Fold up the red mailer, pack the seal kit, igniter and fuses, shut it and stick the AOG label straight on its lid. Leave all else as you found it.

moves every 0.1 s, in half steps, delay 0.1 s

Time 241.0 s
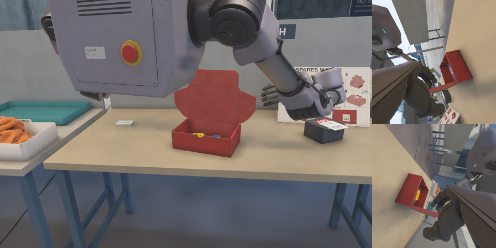C521 R580580508452547574415497447052t515513625i524580625m505580625r486580622l465581609e577557427 L464580557587547517479503598052t515486624i523420626m505420625r486419622l465419609e407556498

R461498527t500510499i500495500m500498500 L547500490t501489498i500506499m500503499
R461498524t500502500i500498500m500498500 L544500488t500499500i500501500m500502500
R461500522t500506499i500496500 L543500487t500495500i500504500
R459502520t500497500i500499500 L543502484t499504501i500499501
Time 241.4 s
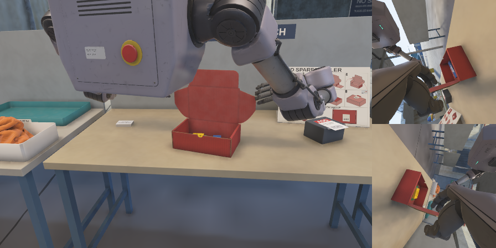C521 R572580514452547574415497447043t515519624i523576625m505578625r487577622l466577609e572559429 L473580555587547517479503598041t516480624i523424625m505423625r487423622l466423609e412559497

R457500516i500501500 L544500482i500499500
R460500513i500501500 L540500481
R474500509i500501500 L524500487500500500500
hold
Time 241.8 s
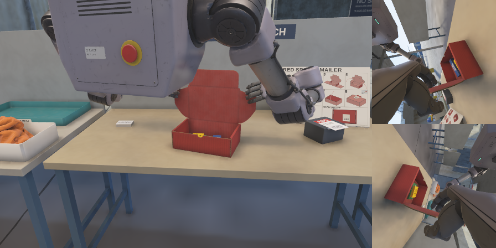C521 R563580517452547574415497447044t515517624i523576625m505577625r487577622l466577609e568562430 L482580552587547517479503598044t515482625i523424625m505424625r487423622l466423609e416561494

hold
Rt500502500i500498500m500499500r500498500l500498500 L500500500t500498500i500502500m500502500r500502500l500502500
Rt500505500i500495500m500495500r501494500l501495500 Lt500495500i500505500m500505500r500505500l501505500
Rl501495500 Lt500495500m500505500l501505500
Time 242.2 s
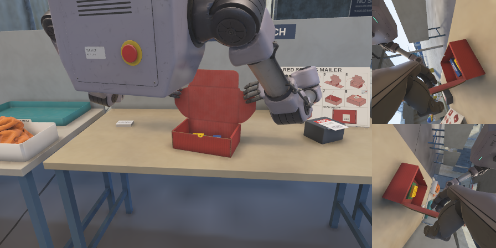C521 R563580517452547574415497447041t515519624i523574625m505575625r487575622l466575609e568561430 L482580552587547517479503598040t515481625i523425625m505426625r487425622l466425609e416562494

Rt500504500i500495500m500495500r501494500l501495500 Lt500495500i500505500m500505500r500505500l501505500
Rt500504500i500495500m500495500r501494500l501495500 Lt500495500i500505500m500505500r500505500l501505500
Rt500504500i500495500r501494500l501495500 Lt500495500i500505500m500505500r500505500l501505500
Rt500504500i500495500m500495500r501494500l501495500 Lt500495500i500505500m500505500r500505500l501505500
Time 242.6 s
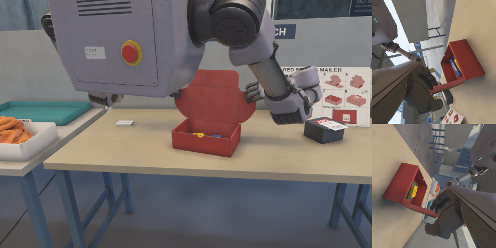C521 R563580517452547574415497447030t515524624i522568625m505569625r487567622l467569609e568561430 L482580551587547517479503598028t515475625i522432625m505432625r487432622l467431609e416562494

Rt500504500i500495500m500495500r501494499l501495500 Lt500495500i500505500m500505500r500505500l501505500
Rt500504500i500495500r501493499l501495500 Lt500495500i500505500m500505500r500505500l501505500
Rt500504500i500495500m500495500r500499499l501495500 Lt500495500i500505500m500505500r500505500l501505500
Rt500505500i499495500m500495500l501496500 Lt500495500i500505500m500505500r500505500l501505500
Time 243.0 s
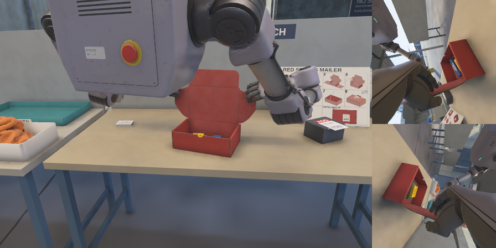C521 R563580517452547574415497447020t515528624i522562625m505564625r488561622l469562609e568561430 L482580551587547517479503598016t515469625i522438625m505439625r488438622l469438609e416562494

Rt500505500i499495500m500495500l501495500 Lt500495500i499505500m500505500r500505500l501505500
Rt500505500i499494500m500495500l501495500 Lt500495500i499505500m500505500r500501500l501505500
Rt500505500i499494500m500495500l501495500 Lt500500499i499506500m500501500l501505500
Rt499500500i499494500m500498500r500501500l501495500 Lt500500499i499506500r500499500l501505500
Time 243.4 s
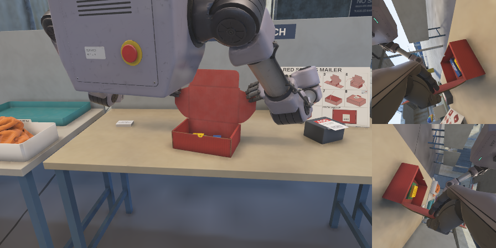C521 R563580517452547574415497447010t515533625i521556626m505558625r488563621l470557609e568561430 L482580552587547517479503598009t515466625i521443626m505442626r488440622l470443609e416562494

Rt500505499i500498499l501496500 Lt500498499m500502499r500501500l501504500
Rt501513496i500495497m500496498r500499500 Lt501488497i500503498m500504498l501503500
Rt502522492i499492495m500494497 Lt502480494i500506496m500506498r500503499
R498500499t502521491i499490495m500493496 L500500497t503476491i499510495m500508497r500503499
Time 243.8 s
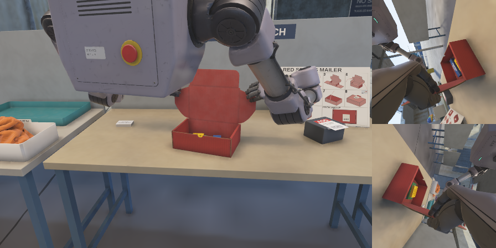C521 R563580517452547574415497447003t515538623i521553625m505558626r488562621l471553609e568561430 L482580551587547517479503598003t515462624i521446625m505442626r488441622l471448609e416561494

R492502488t502518493i499488495m500491496r500498500l500499500 L498502487t502480492i499511495m500509496r500503499
R485504477t502516494 L495504475t502482493i499512495
R479504472500502500500 L496504465500498500500m500509496
R475504474500506500500t503517493m500494497r500498500 L498504462500494500500t503482493
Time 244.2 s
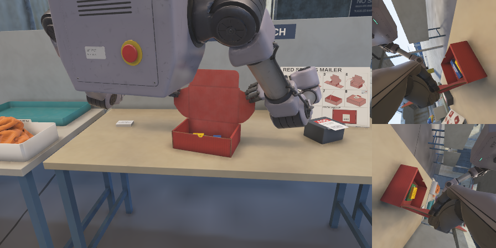C521 R561580514452547574415497447000t515539623i521551624m505555625r488561621l471552609e567565426 L481580547587547517479503598000t514461623i521448624m505444625r488443621l471448609e413565491

R473504480500518500500 L504504467500482500500m500507497
R472504484500530500500 L509502471499470502500
R472502487500536503500i499491496r500498499 L512502471499462502500
R472502489500538503500 L513502472500460500500
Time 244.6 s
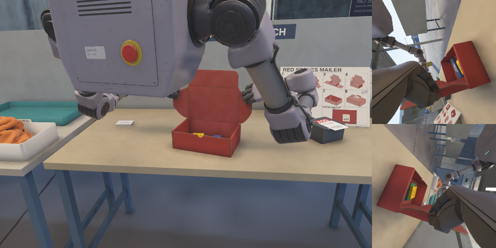C521 R556580510467547582407497463000t515539623i521551624m505554624r488559621l471552609e564572413 L481580542581548533461503592000t515461623i521448624m505446625r488444621l471448609e407572479

R474502494500538500500 L515502476501462498500i499509496m500504498
R474502496500538500500 L515502479500462497500
R474502496502538501500 L517502480498462499500
R474504496502538501500 L517504480500462500500
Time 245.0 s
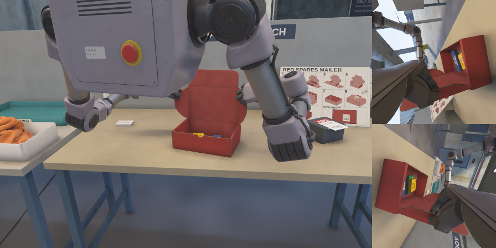C521 R552580509490547588401497490000t515540623i521552624m505554624r488558620l471552609e559577400 L483580538569548554437503578000t515460623i521448624m505446625r488444621l471448609e402577467

R473502501500538500500 L518502481500462500500
R473502501500538500500 L520502483501462498500
R471502504502538501500 L523502483501462498500
R471502507502538501500 L526502482500462500500
